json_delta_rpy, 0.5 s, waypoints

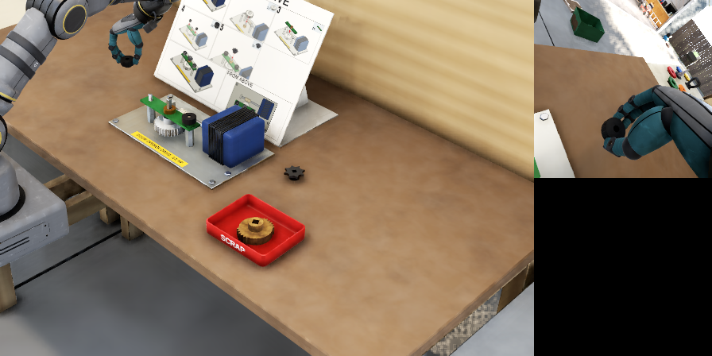R 510 169 123, 1 0 -100, -45 89 0, 22, tips 13 20 104, 20 55 105, 5 54 105. Base. Camera -466 -1299 1058, 56 58 -58, 73 -68 2

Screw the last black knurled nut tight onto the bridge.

{"arm": {"position": {"x": -10.3, "y": -78.1, "z": -1.3}, "rotation": {"roll": 0.1, "pitch": 0.5, "yaw": 38.8}, "grip": 0.09, "thumb": {"thumb_x": 2.2, "thumb_y": 16.1, "thumb_z": -4.1}, "index": {"index_x": -1.4, "index_y": -9.2, "index_z": -2.8}, "middle": {"middle_x": -0.2, "middle_y": -4.9, "middle_z": -1.9}}, "base": {"forward": 0.0, "left": -0.1, "turn_left": 0.0}}
